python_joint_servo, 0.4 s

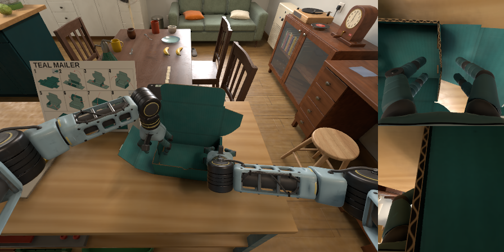R joints 55 35 -91 113 7 -87 4, 500 -113 39, 73 -16 -66, 17 98 -5, 36, tips 19 -26 131, 19 26 131, -19 26 130, -19 -26 131. L joints 71 30 -82 85 73 -86 -43, 514 122 63, 3 -1 -100, 12 99 0, 53, tips 18 35 131, 19 -35 131, -19 -34 131, -19 35 131. Torso joints 733. Base. Head 0 47. Camera 128 2 594, 68 0 -73, 0 -100 0
right.servo_j([0.964, 0.611, -1.596, 1.967, 0.117, -1.512, 0.075])
right.gripper.move(0.036)
right.move_thumb(0.019, -0.026, 0.131)
right.move_index(0.019, 0.026, 0.131)
right.move_middle(-0.019, 0.026, 0.130)
right.move_ring(-0.019, -0.026, 0.131)
left.servo_j([1.245, 0.532, -1.427, 1.487, 1.275, -1.500, -0.745])
left.gripper.move(0.053)
left.move_thumb(0.018, 0.035, 0.131)
left.move_index(0.019, -0.035, 0.131)
left.move_middle(-0.019, -0.034, 0.131)
left.move_ring(-0.019, 0.035, 0.131)
torso.move(0.733)
base.move(0.000, 0.000, 0.000)
head.move(0.002, 0.819)

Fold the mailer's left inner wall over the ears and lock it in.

right.servo_j([0.951, 0.608, -1.630, 1.956, 0.018, -1.521, 0.115])
right.move_index(0.019, 0.027, 0.131)
left.servo_j([1.319, 0.590, -1.366, 1.611, 1.344, -1.620, -0.697])
left.gripper.move(0.052)
left.move_index(0.019, -0.034, 0.131)
left.move_ring(-0.019, 0.034, 0.131)
torso.move(0.732)
